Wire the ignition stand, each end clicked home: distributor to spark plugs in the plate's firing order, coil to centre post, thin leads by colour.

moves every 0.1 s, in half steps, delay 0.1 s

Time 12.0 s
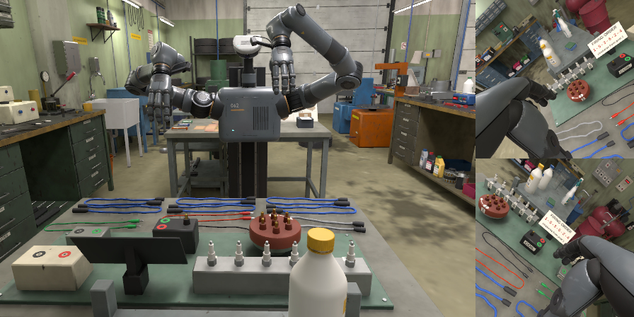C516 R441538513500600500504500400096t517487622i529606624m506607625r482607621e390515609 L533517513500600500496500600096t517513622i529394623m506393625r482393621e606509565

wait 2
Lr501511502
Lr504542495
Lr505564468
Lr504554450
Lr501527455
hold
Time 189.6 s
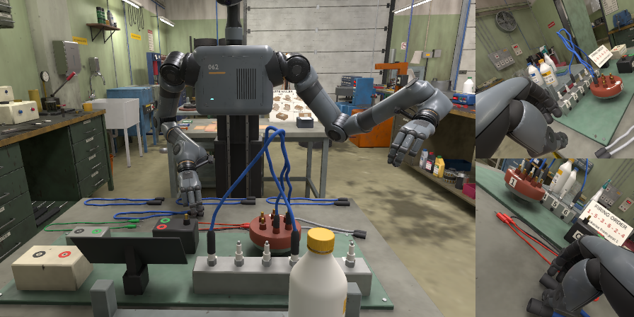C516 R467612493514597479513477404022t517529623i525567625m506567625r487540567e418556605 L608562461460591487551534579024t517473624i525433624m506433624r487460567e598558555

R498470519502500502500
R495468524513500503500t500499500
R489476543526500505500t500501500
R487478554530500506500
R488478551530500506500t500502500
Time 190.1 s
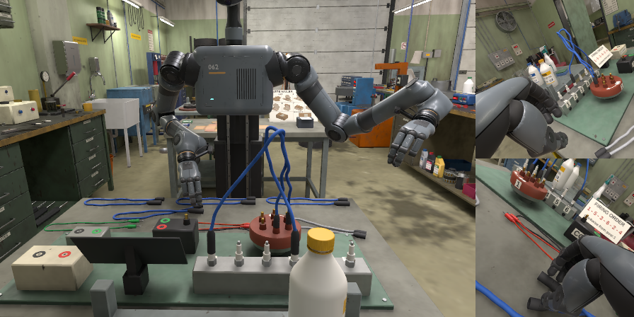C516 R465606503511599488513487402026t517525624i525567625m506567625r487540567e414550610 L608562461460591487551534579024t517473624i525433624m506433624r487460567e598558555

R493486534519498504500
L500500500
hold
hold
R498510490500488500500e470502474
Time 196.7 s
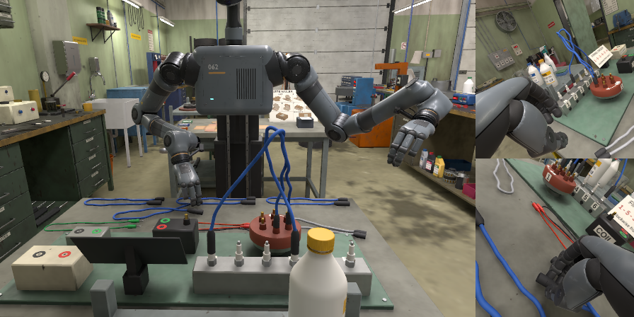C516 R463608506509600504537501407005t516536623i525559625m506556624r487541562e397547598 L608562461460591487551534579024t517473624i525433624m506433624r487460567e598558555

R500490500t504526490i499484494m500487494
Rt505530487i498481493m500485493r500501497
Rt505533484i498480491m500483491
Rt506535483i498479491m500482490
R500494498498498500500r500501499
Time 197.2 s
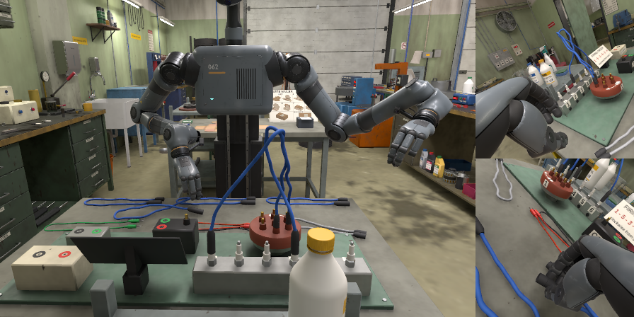C516 R463604506509600505537501407005t516535623i525559625m506556625r487541558e396547598 L608562461460591487551534579024t517473624i525433624m506433624r487460567e598558555

R503480493495494503500i498479491e478490482
R504472489487490505500e458478466
R503476487479484508500e465478477
R503482485475480509500
R505484483473478508500
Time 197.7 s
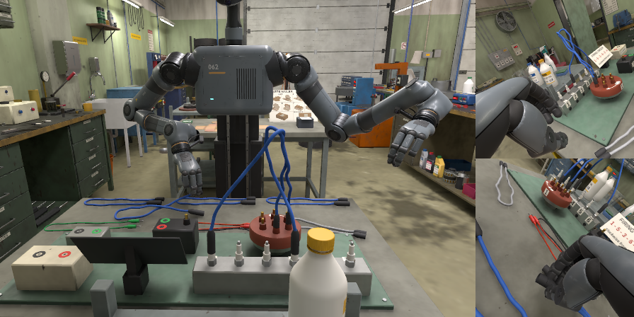C516 R464600504505600496544494410005t516535623i525559625m506555625r486542557e390543593 L608562461460591487551534579024t517473624i525433624m506433624r487460567e598558555

R506488480473476506500
R505490474473476506500
R506490468471478506500
R505492464471478506500
R506494460472476504500
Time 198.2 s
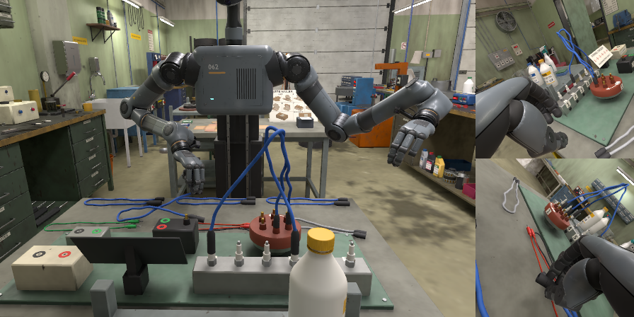C516 R465596497502596471562476425005t516535623i525559625m506555624r486542557e388541592 L608562461460591487551534579024t517473624i525433624m506433624r487460567e598558555

R507496454472476504500t506534484m500484491
R509496445472478504500t504528488i499483493m500487493r500501499
R510498441472476504500t504526490i499484494m500488494
R512498438472476504500
R514496440474476503500
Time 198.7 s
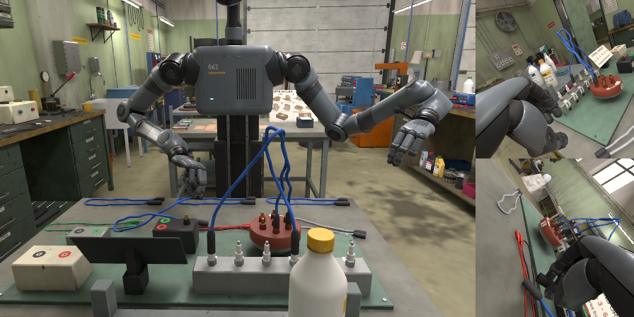C516 R468595483507585448578463449005t516535623i525559625m506555625r486543556e387545583 L608562461460591486551534579024t517473624i525433624m506433624r487460567e598558555

R518494441474476503500
R520494441472476504500
R525492442473476506500
R531488444473476506500
R536486448473478506500
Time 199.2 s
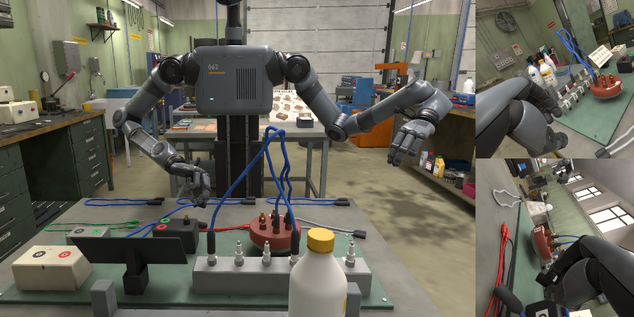C516 R473593466517570431588457478005t517535624i525559626m506555625r486543556e388550569 L608562461460591486551534579024t517473624i525433624m506433624r487460567e598558555

R541484451473478508500t503527489m500488494
R548482455473478510500t503528488i499482493m500487493
R553478458471478510500t504532486i498480492m500485492
R558476463471480510500
R565474468471482510500
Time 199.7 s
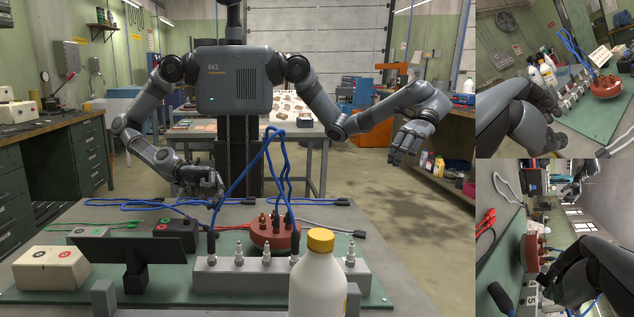C516 R486588453529552420592462508005t517535624i525559626m506554624r486543556e393555553 L608562461460591486551534579024t517473624i525433624m506433624r487460567e598558555

R568474472469482510500t503527489i499483494m500488494
R566476472469484510500
R562480473469484508500i499482493
R554486472469486507500m500487493
R547494472467486507500
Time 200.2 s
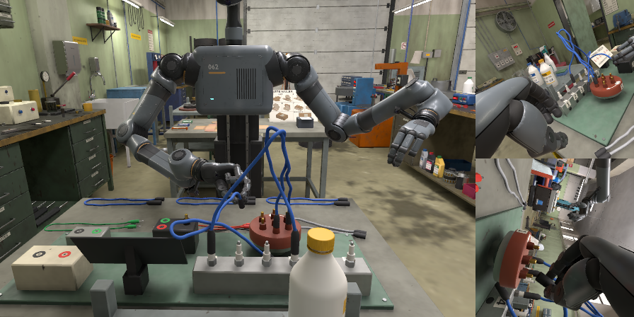C516 R504581445538531413592476532005t517535624i525559626m506555625r486543556e403559540 L608562461460591487551534579024t517473624i525433624m506433624r487460567e598558555

R541500469466486505500
R534504468470488502500
R524508470480492500500
R516508478488496500500t504531487i498480492m500486492
R506504489494498501500t504534484i498479491m500484491
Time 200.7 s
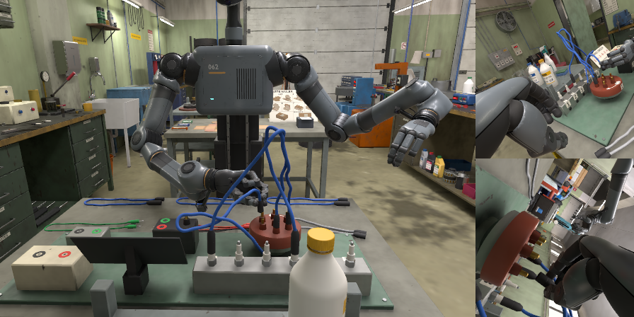C516 R515580436548508412588490547005t517535624i525559626m506554625r486543556e417565535 L608562461460591487551534579024t517473624i525433624m506433624r487460567e598558555

Rt505537482i498477490m500482490
hold
Rt504532486i498480492m500485492
R500502500498500502500t503527489i499482493m500487493
R498510500495500505500
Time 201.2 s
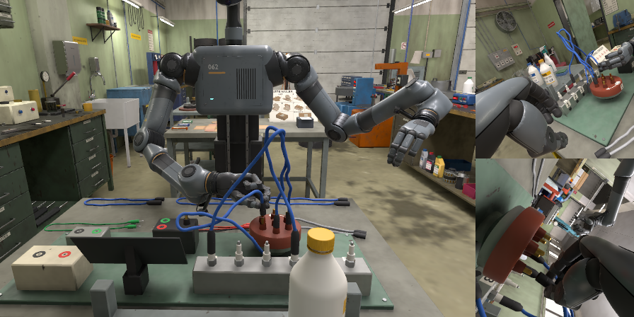C516 R515581435548506413587492548005t517535624i525559626m506554625r486543556e419565534 L608562461460591486551534579024t517473624i525433624m506433624r487460567e598558555

R496514501495500507500
R498512502497500505500
R498510500t503528489
R500512500
R500512500
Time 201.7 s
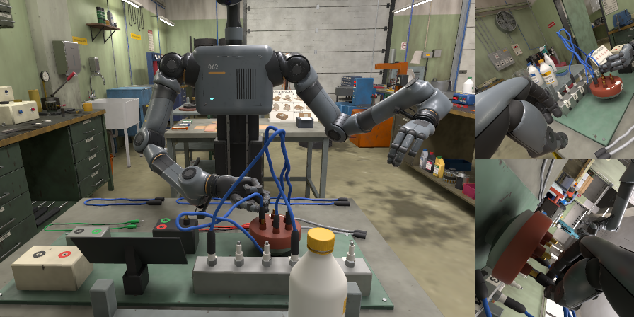C516 R515584435548505413588497548005t517535624i525559626m506554625r486543556e419565534 L608562461460591487551534579024t517473624i525433624m506433624r487460567e598558555

Rt504531486i498480492m500485492
Rt505534484i498478491m500484491
Rt505537481i498476490m500482489
hold
R498508500
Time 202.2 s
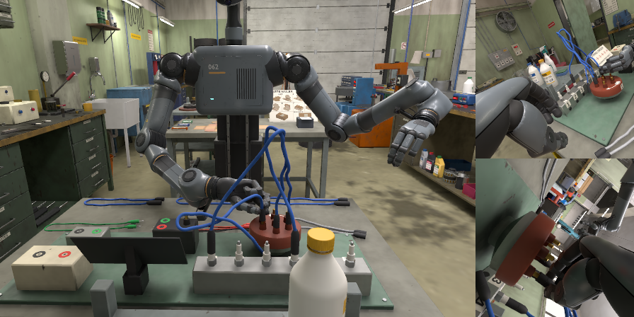C516 R515585435548505413588496548005t517535624i525559626m506554625r486543556e420565534 L608562461460591486551534579024t517473624i525433624m506433624r487460567e598558555

R498518500502502502500
R496528499
R494532499505502503500
R493536497
hold
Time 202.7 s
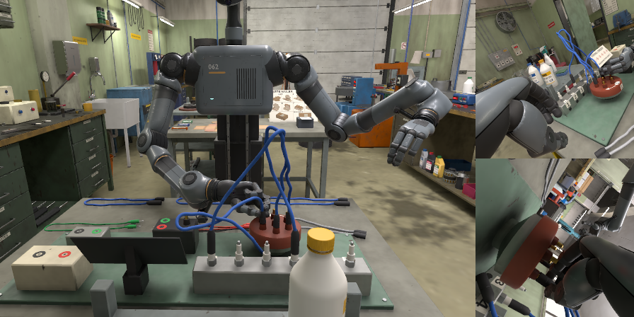C516 R515587435548505412588496548004t516536624i525559626m506554625r486543556e421566534 L608562462460591486551534579024t517473624i525433624m506433624r487460567e598558555

hold
R491530498
hold
R491528498
R491520498501500504500
R494510499
R494502499498500502500
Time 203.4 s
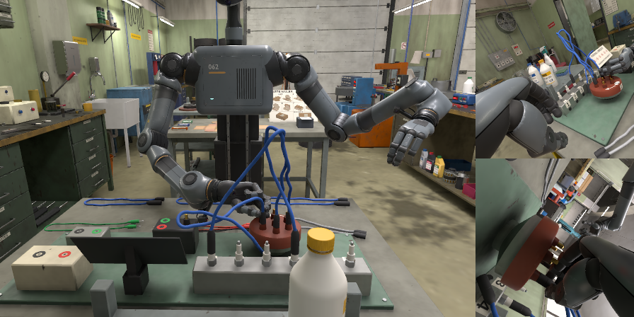C516 R516587435548506412588496548004t515536624i525559626m506555625r486543556e421566534 L608562462460591486551534579024t517473624i525433624m506433624r487460567e598558556

R496496501
R496494501498500500500
R496492501
hold
hold
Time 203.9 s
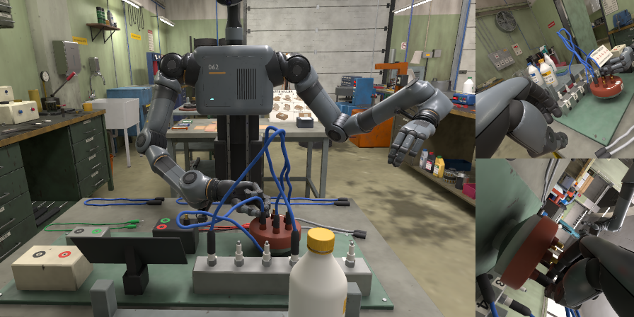C516 R515587435548506412588496548004t516536624i525560626m506554625r486543556e420566534 L608562461460591487551534579024t517473624i525433624m506433624r487460567e598558555

R496500501t505534483i498477490m500483490r500499501
R496504501t503521491i499486494m500492494r500498504
R496502501t501501498i500500498m500505498r500497507
R494498501t500492500i501509500m500511500r500497508
R492492512t500490500i501508499m500511500r500499507
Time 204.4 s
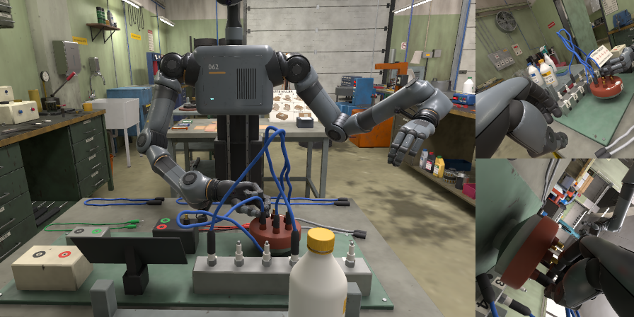C516 R515587435548505412588496548006t517536623i525561626m506556624r487541559e421566534 L608562461460591486551534579024t517473624i525433624m506433624r487460567e598558555

R487486525t500490501i500505499m500509501
R480476541t500496500i500500498m500503500
R473466555i500499499
R470460559t500501500i500499500m500499500
R473462555
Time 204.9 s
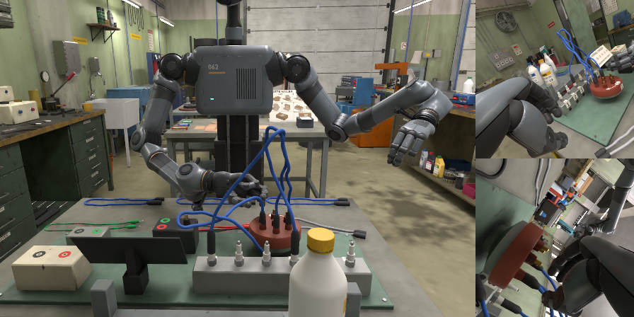C516 R511582443548506412588497548023t517527623i525567624m506567624r487540566e413565541 L608562461460591487551534579024t517473624i525433624m506433624r487460567e598558555

R485476534
R494492511
hold
hold
hold
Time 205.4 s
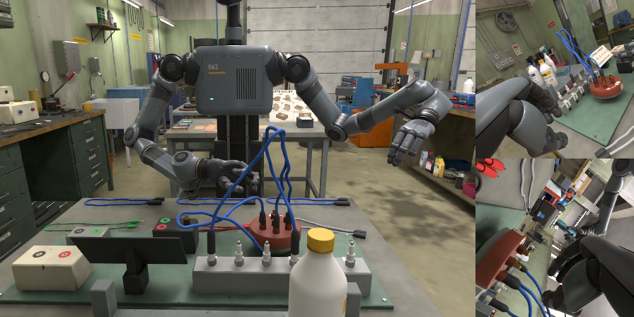C516 R507576451548506412588496548023t517527623i525567625m506566624r487540566e406563547 L608562461460591487551534579024t517473624i525433624m506433624r487460567e598558555

hold
hold
Re485486485
R502500500e472478475
Re474478475
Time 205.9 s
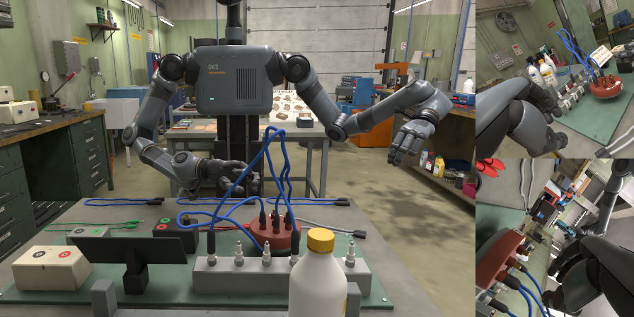C516 R507576451548505412588496548023t517527623i525567625m506566624r487540566e405562545 L608562461460591486551534579024t517473624i525433624m506433624r487460567e598558555

Re477480480
Re480480482
Re482480481
Re484480483
Re487482484
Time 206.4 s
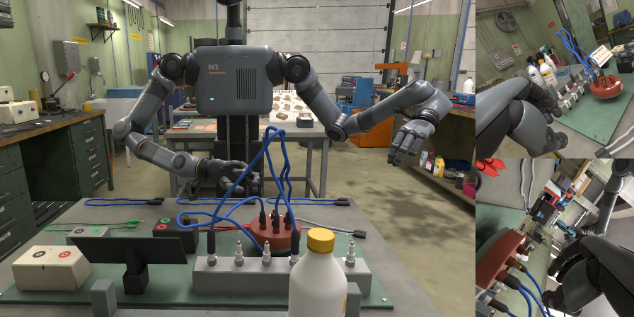C516 R507576451548505412588496548023t517527623i525567625m506566624r487540566e399556540 L608562461460591486551534579024t517473624i525433624m506433624r487460567e598558555

Re487482484
R500500502
R502500502500498502500e488482484
Re485478479
R500498500e486480481
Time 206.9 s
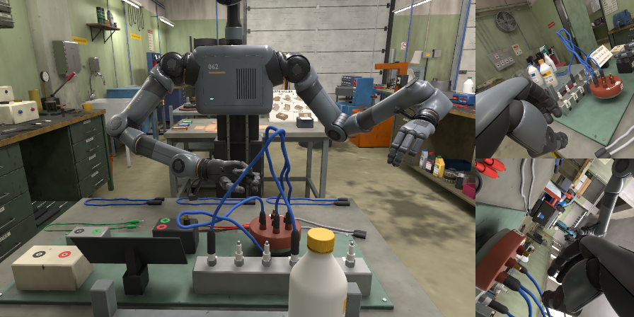C516 R507576451548505412588497548023t517527623i525567625m506566624r487540566e395552536 L608562461460591486551534579024t517473624i525433624m506433624r487460567e598557555

Re488482484
Re490480482
R500500502e490476480
R502500502e491474477
R502498500e490470471
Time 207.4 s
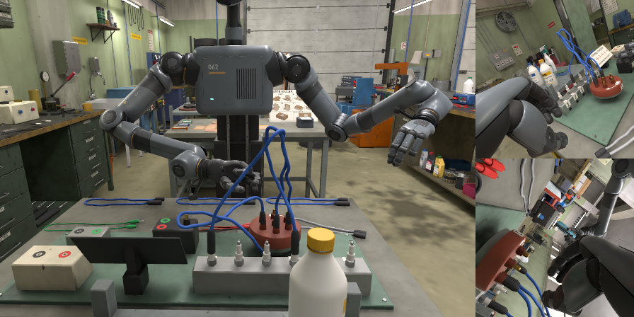C516 R507576451548505412588497548023t517527623i525567625m506566624r487540566e392546531 L608562461460591486551534579024t517473624i525433624m506433624r487460567e598558555

Re491464465
R500498500e491456459
R502498500500498498500e494448452
R502498500500500498500t500497500i500502500m500503500e500446449
R503496493505510493500e505476474
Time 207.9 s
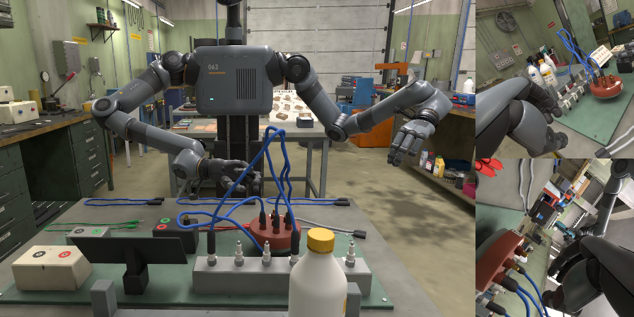C516 R507576451548505412588496548023t517527623i525567625m506566624r487540566e390536521 L608562461460591486551534579024t517473624i525433624m506433624r487460567e598558555

R505492487510520488500i500502500
R507490486513524483500t500499500
R507488486513524483500
R507488484511526483500e516508487
R507488482511526483500
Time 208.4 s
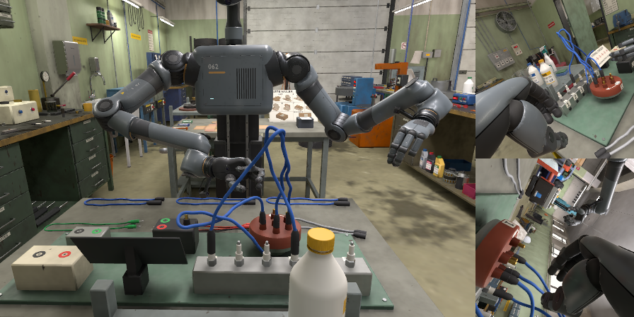C516 R508574447531508405594481529028t517524623i526569625m506569624r487540566e393536518 L608562461460591486551534579024t517473624i525433624m506433624r487460567e598557555

R507488482511524483500
R507488482513526483500
R507488484513526483500
R507486482511526483500
R507488482511526483500
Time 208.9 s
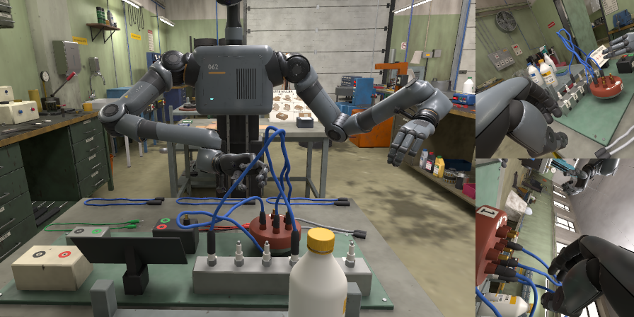C516 R509571442509516402594465503028t517524623i526569625m506569624r487540566e399540515 L608562461460591486551534579024t517473624i525433624m506433624r487460567e598558555

R507488482511524483500
R507488482511524483500
R506488480510526481500
R506490478511526483500
R505490476511526483500
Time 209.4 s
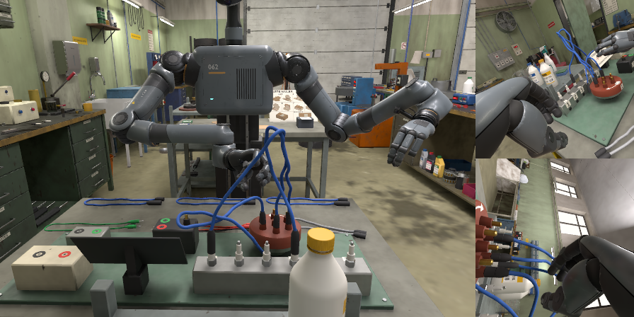C516 R510568437489526404584451477028t517524623i526569625m506569624r487540566e407546514 L608562461460591486551534579024t517473624i525433624m506433624r487460567e598558555

R503490475513526483500
R503492473513524483500
R499496465511524483500
R493504455509524484500
R484516442506514491500e531512500
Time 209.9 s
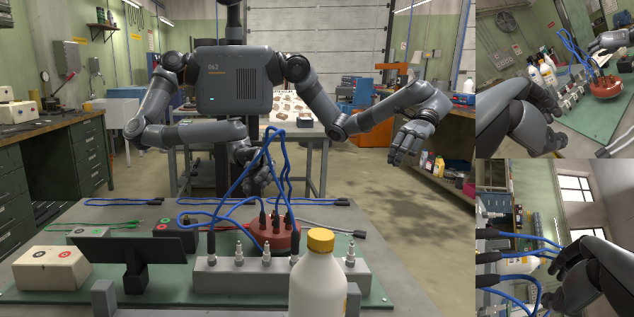C516 R510567428472539412568443453028t517524623i526569625m506569624r487540566e418552512 L608562461460591486551534579024t517473624i525433624m506433624r487460567e598558555

R476530434e515506501
R469538431500500500500e507496492
R468536433
R479524457
R493508485
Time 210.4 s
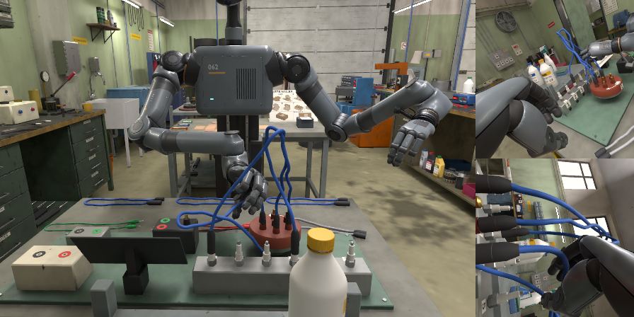C516 R503576411470542414564442449028t517524623i526569625m506569624r487540566e423552511 L608562461460591487551534579024t517473624i525433624m506433624r487460567e598558555

R500500500
hold
R500500500
hold
R496504493500502500500
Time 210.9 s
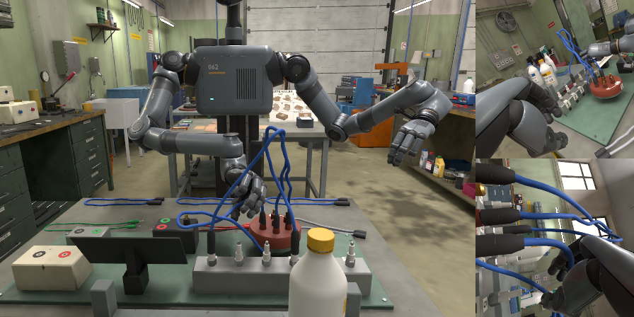C516 R503576410470541414564442450028t517524623i526569625m506569624r487540566e424552510 L608562461460591486551534579024t517473624i525433624m506433624r487460567e598558555

R485514477500504498500
R479518466502504498500
R483518467
R489512476
R495504487
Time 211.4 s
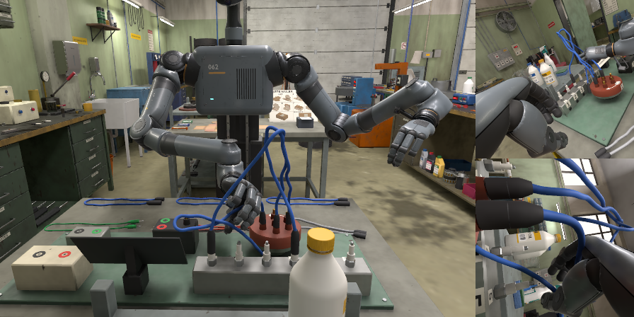C516 R499580404468542415563442448028t517524623i526569625m506569624r487540566e426551509 L608562461460591486551534579024t517473624i525433624m506433624r487460567e598558555

R499500496
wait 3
Rt500502500i500498500m500498500
Rt500505500i500495500m500495500
Rt500505500
Rt500505500i500495500m500495500
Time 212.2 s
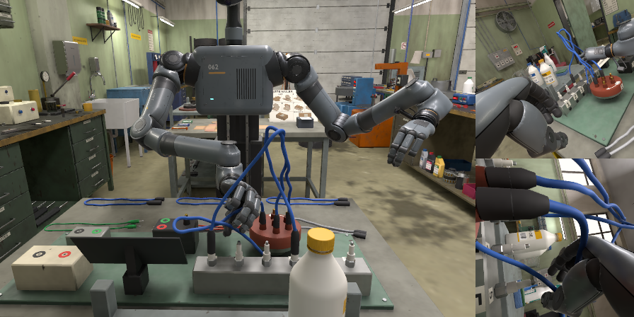C516 R499580403469542415563442448025t517526624i525567625m506567625r487540566e426551508 L608562461460591487551534579024t517473624i525433624m506433624r487460567e598558555

Rt500504500i500495500m500495500
Rt500504500i500495500m500495500
Rt500504500i500495500m500495500
Rt500504500i500495500m500495500
Rt500505500i499495500m500495500
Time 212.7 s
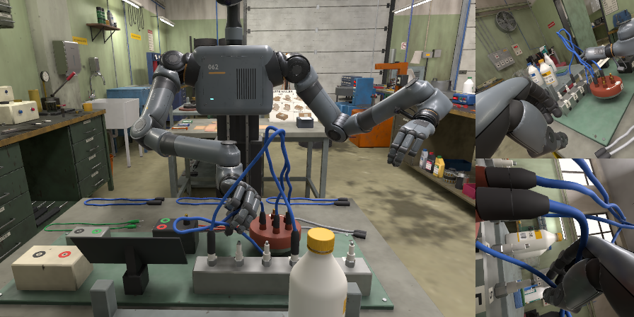C516 R499580403468542415563442448011t517532624i525560625m506560625r487540566e426551508 L608562461460591487551534579024t517473624i525433624m506433624r487460567e598558555

Rt500505500i499494500m500495500
Rt500505500i499494500m500495500
Rt500506500i499494500m500495500
Rt500507500i499494499m500495500
Rt501506499i500495499
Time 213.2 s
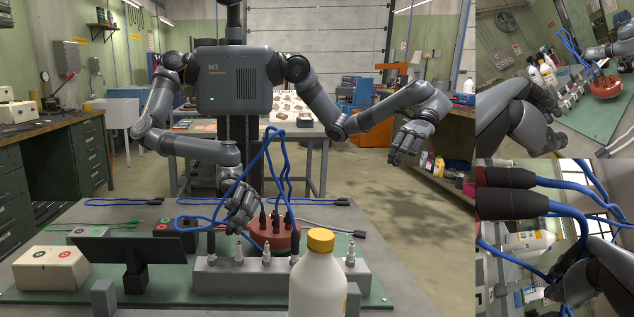C516 R499580403468542415563442448001t516535625i524553626m506552625r487540566e426551508 L608562461460591487551534579024t517473624i525433624m506433624r487460567e598558555

Rt502518494i499489496m500493496r500500499
Rt504532487i499482493m500486492r500500497
Rt506542478i498477489m500482488
Rt506541479r500500497
Rm500483489r500500497
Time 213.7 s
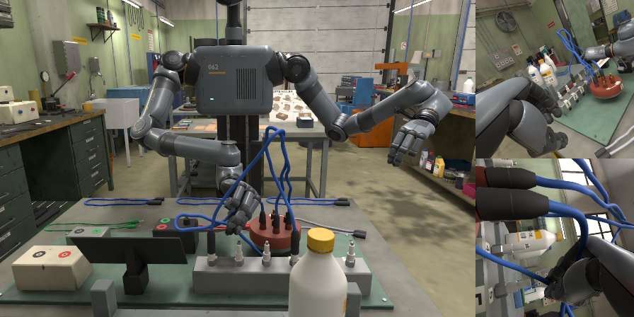C516 R499580403468542415563442448000t516536625i524551625m506550624r487540564e426551508 L608562461460591487551534579024t517473624i525433624m506433624r487460567e598558555

Rm500483490
Rr500500497
Rr500500497
hold
Rr500501498
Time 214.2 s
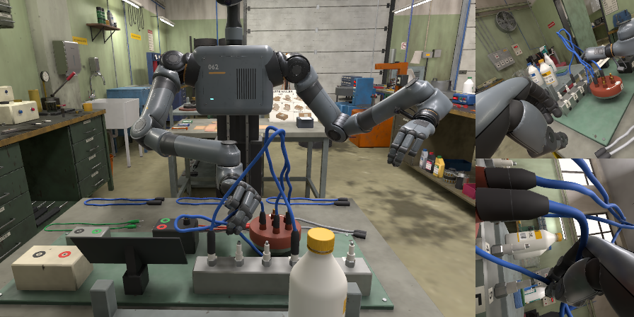C516 R499580403469542415563442448000t516538624i524551625m506549624r487540560e426551508 L608562461460591486551534579024t517473624i525433624m506433624r487460567e598558555

R498498500r500501498
R493488508498496509500
R487476515496492519500r500501499
R488480513495494515500
R495492505r500502499
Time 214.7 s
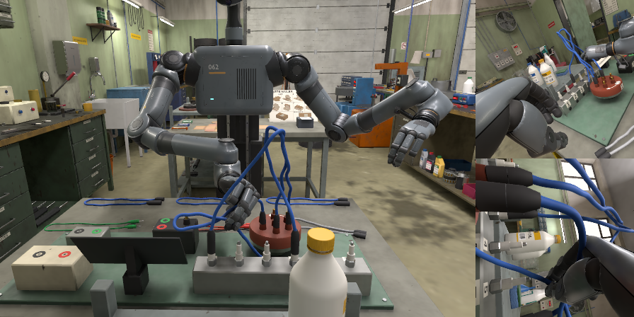C516 R498578404468539414568446451000t516538624i524551625m506549624r487541557e422550508 L608562461460591487551534579024t517473624i525433624m506433624r487460567e598558555

hold
hold
R500500500
hold
R498500502
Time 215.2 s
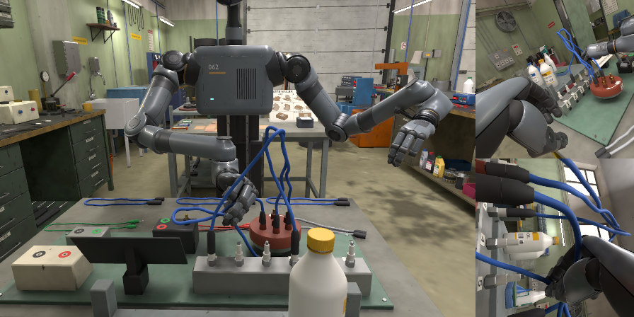C516 R497576405468537413570447452000t516538624i524551625m506549624r486543556e421549508 L608562461460591487551534579024t517473624i525433624m506433624r487460567e598558555

hold
hold
hold
R492486510499494513500
R486472521497490523500
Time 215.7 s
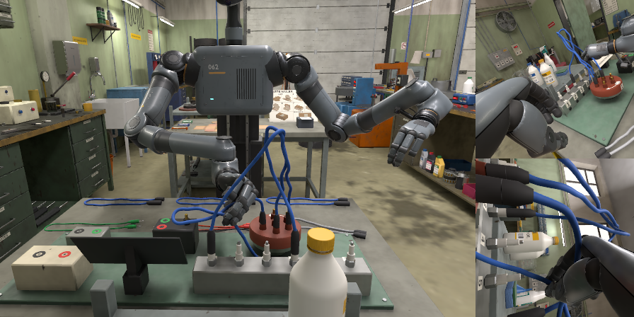C516 R497576405468537413570447452000t516538624i524551625m506549624r486543556e421549509 L608562461460591487551534579024t517473624i525433624m506433624r487460567e598558555

R479466527495488526500
R477466529497486523500
R477466535498484521500
R474466540498482521500
R471466547500478520500e430440508
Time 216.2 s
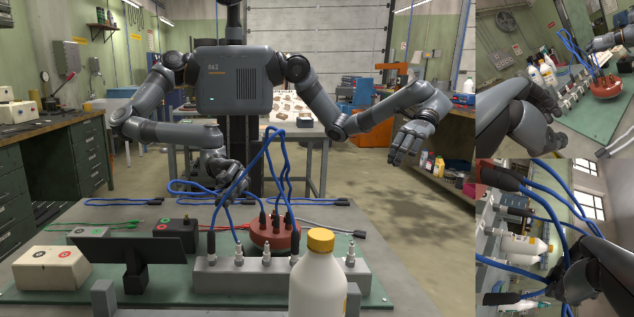C516 R492568412472528408584462462000t516538624i524551625m506548624r486543556e407542509 L608562461460591487551534579024t517473624i525433624m506433624r487460567e598558555

R472468551502478518500e431416500
R477470554503478516500e440400494
R481474555507478515500e450394494
R491478555511478514500m500488492e462398496
R499480553513478512500e476398493
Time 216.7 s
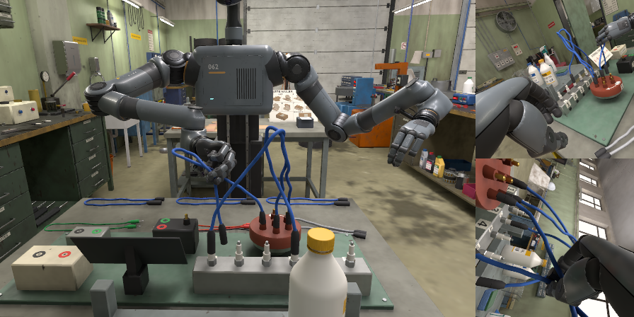C516 R486561426486526404596478480000t516539624i524551625m506545622r486543556e391520509 L608562461460591487551534579024t517473624i525433624m506433624r487460567e598558555

R505482552512478510500t506537481e491390486
R509484551514478509500e512372477 Le502500500
R511484553516478509500e533354473
R511484553516480509500e548358478
R506488538512486508500e537404490
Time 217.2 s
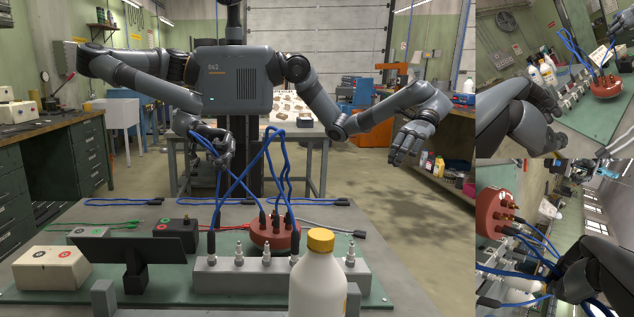C516 R489558440503536407599489499000t516542623i524552625m506544621r486543556e392490504 L608562461460591487551534579024t517473624i525433624m506433624r487460567e598557556

R498492519e515456501
hold
hold
hold
hold
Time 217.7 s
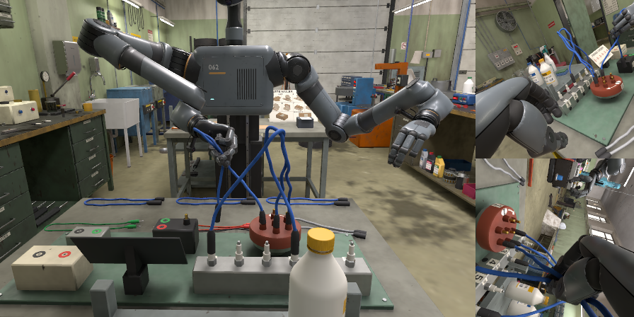C516 R490557444507541409600492504000t516542623i524552625m506544621r486543556e396478503 L608562461460591487551534579024t517473624i525433624m506433624r487460567e598558556

hold
hold
hold
hold
hold
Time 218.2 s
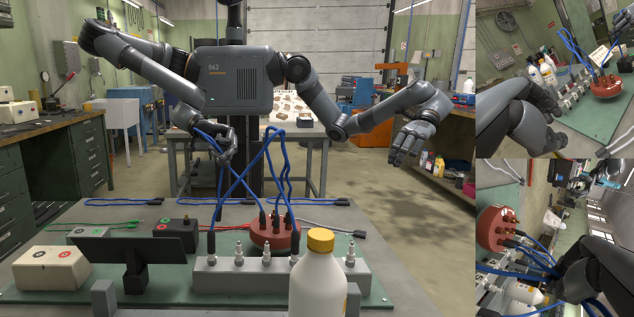C516 R490557444507541409600492504000t516542623i524552625m506544621r486543556e396478503 L608562461460591487551534579024t517473624i525433624m506433624r487460567e598558556

hold
hold
hold
hold
hold
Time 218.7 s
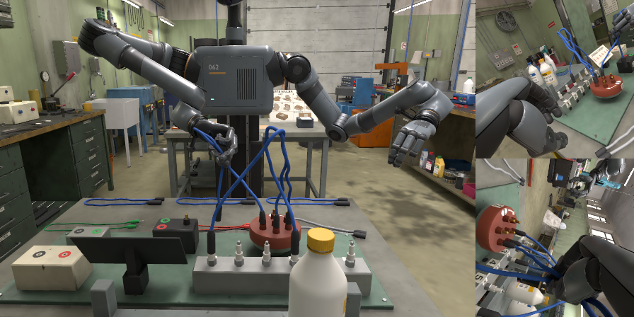C516 R490557444507541409600492504000t516542623i524552625m506544621r486543556e396478503 L608562461460591487551534579024t517473624i525433624m506433624r487460567e598558556

hold
L490486502494502493500t500501500i500499500m500499500
L477478499489504486500
L451486490483506479500
L427502483480506473500
